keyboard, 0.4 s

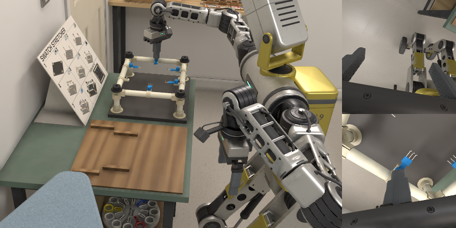R -20 789 1717, -1 100 0, -71 -1 -71, 0. L 176 697 849, 0 100 0, -11 0 99, 110. Base. Camera 920, 3 53 85, 100 -5 0

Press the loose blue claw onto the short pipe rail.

R> r12
